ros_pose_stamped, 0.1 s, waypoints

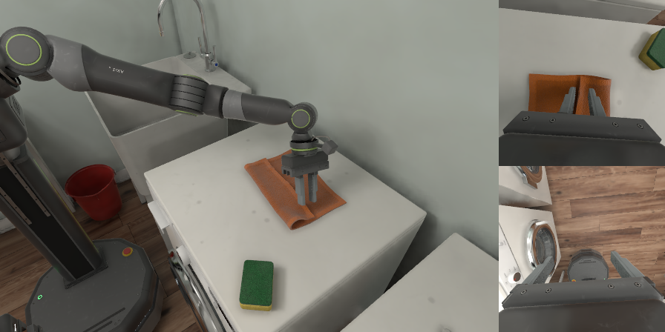R 600 27 98, 0 0 -100, 0 -100 0, 110. L 557 666 42, 42 -21 -88, -15 -97 17, 24. Camera 917 279 627, -63 39 -67, 56 83 -5
right_pose: {position: {x: 0.6001, y: 0.0268, z: 0.0983}, orientation: {x: 1.000, y: 0.000, z: -0.001, w: 0.001}}
right_gripper: {position: 0.1100}
left_pose: {position: {x: 0.5573, y: 0.6656, z: 0.0421}, orientation: {x: 0.969, y: -0.054, z: 0.221, w: 0.098}}
left_gripper: {position: 0.0242}

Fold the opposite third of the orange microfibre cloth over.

right_pose: {position: {x: 0.5990, y: 0.0268, z: 0.0990}, orientation: {x: 1.000, y: 0.000, z: 0.000, w: 0.000}}
left_pose: {position: {x: 0.5381, y: 0.6789, z: 0.0541}, orientation: {x: 0.969, y: -0.054, z: 0.222, w: 0.096}}
left_gripper: {position: 0.0302}
